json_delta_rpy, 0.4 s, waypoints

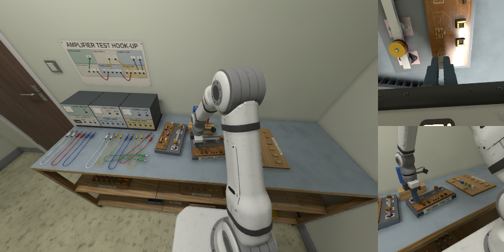R 513 149 74, 0 0 -100, -99 -15 0, 8. Base. Camera 6 157 717, 73 6 -68, 9 -100 0

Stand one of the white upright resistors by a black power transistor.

{"arm": {"position": {"x": -0.8, "y": -0.2, "z": -3.5}, "rotation": {"roll": 0.0, "pitch": 0.2, "yaw": 0.7}, "grip": 0.00}}
